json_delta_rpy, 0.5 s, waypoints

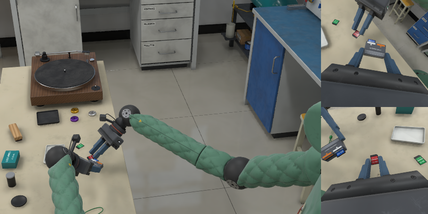R 1042 -243 863, 32 72 -62, 91 -41 0, 23. L 970 -140 904, 0 -74 -67, -100 0 0, 59. Camera -21 914 2109, 46 -70 -55, -83 -56 2

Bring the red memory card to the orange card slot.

{"right": {"position": {"x": -72.8, "y": 4.0, "z": 39.8}, "rotation": {"roll": 0.3, "pitch": 0.7, "yaw": 19.8}, "grip": 0.00}, "left": {"position": {"x": 1.4, "y": 0.2, "z": -0.6}, "rotation": {"roll": 0.3, "pitch": 0.3, "yaw": -0.1}, "grip": 0.45}}
